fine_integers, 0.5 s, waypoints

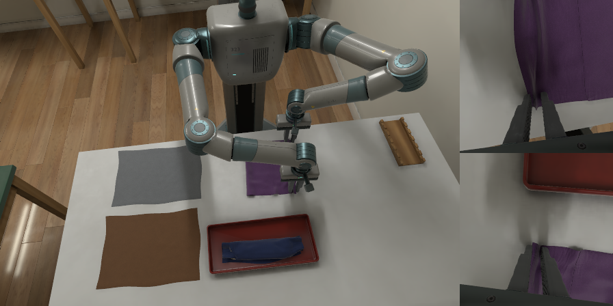R 604 107 874, 0 0 -100, -8 -100 0, 17. L 383 135 874, 0 0 -100, -8 -100 0, 18. Base. Camera 1036 -133 1934, -51 1 -86, 11 99 -6
60368,10701,87363,-31370,1255,-14,1670,38287,13546,87355,-31387,1259,-39,1818,0,0,0

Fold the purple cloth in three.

60302,10007,87060,-31394,1278,23,1095,38240,12903,87076,-31397,1259,-23,1071,5,-10,-3
